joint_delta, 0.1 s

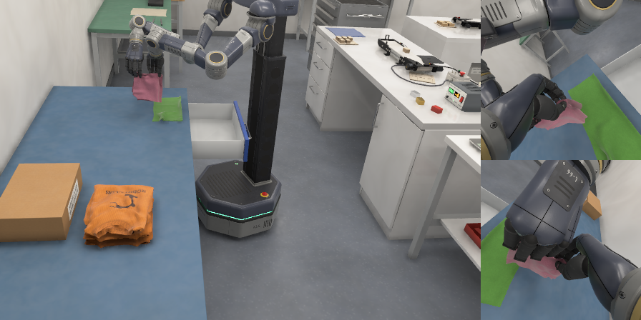R joints -29 53 41 74 2 -104 -67, 566 -54 972, 0 0 -100, 42 91 0, 0, tips 17 46 122, 23 58 126, 4 54 125, -13 49 122, -27 51 109. L joints 19 70 -72 72 -83 80 121, 479 -13 974, 0 0 -100, 29 96 0, 0, tips 16 -45 121, 20 -59 125, 4 -57 125, -13 -53 122, -28 -55 109. Torso joints 610. Base. Camera 1090 1897 1727, -43 -74 -52, -89 46 7

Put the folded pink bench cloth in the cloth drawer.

R500499500500500501500500t502519491i497481492m501495497r500500500l500500500 L473442595500412562503500t503481491i499515494m501506497r500499500l500500500 T501 B500500500
